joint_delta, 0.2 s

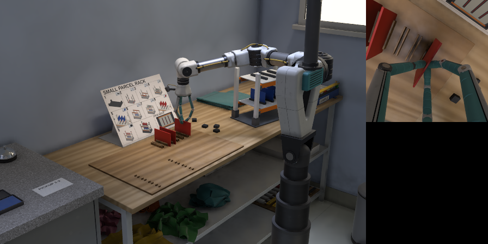R joints 89 24 -99 74 90 -80 143, 700 -127 85, 1 0 -100, -4 -100 0, 1, tips 0 -8 199, 4 4 199, -5 4 199. Torso joints 372. Base. Camera -733 1627 945, 59 -72 -36, -78 -63 0

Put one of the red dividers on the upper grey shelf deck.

R544518511524528462502503t500512495i488490494m512489494 B500500500
